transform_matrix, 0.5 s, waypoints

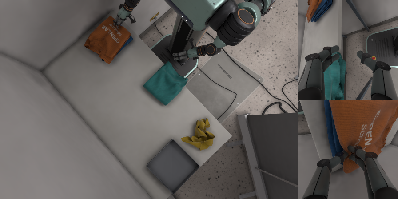R 246 -297 65, 55 -12 -83, 83 9 54, 0, tips 0 -7 145, 12 6 147, -12 7 147. L 98 93 45, 49 -55 -68, -78 6 -62, 43, tips 0 31 146, 12 -30 147, -12 -30 146. Base. Camera 513 274 1322, -7 -7 -99, -74 68 0
right matrix: -0.007 0.835 0.551 0.246 0.989 0.087 -0.120 -0.297 -0.148 0.544 -0.826 0.065; gripper: 0.000; thumb: 0.000 -0.007 0.145; index: 0.012 0.006 0.147; middle: -0.012 0.007 0.147
left matrix: -0.380 -0.784 0.490 0.098 -0.832 0.059 -0.551 0.093 0.404 -0.618 -0.675 0.045; gripper: 0.043; thumb: 0.000 0.031 0.146; index: 0.012 -0.030 0.147; middle: -0.012 -0.030 0.146
base: 0.000 0.000 0.000

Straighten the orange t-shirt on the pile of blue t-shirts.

right matrix: -0.007 0.835 0.550 0.232 0.989 0.087 -0.119 -0.294 -0.147 0.543 -0.827 0.074; thumb: 0.000 0.020 0.127; index: 0.012 -0.018 0.134; middle: -0.012 -0.017 0.134
left matrix: -0.380 -0.784 0.491 0.098 -0.833 0.059 -0.551 0.093 0.403 -0.618 -0.675 0.045; gripper: 0.044; middle: -0.012 -0.030 0.147
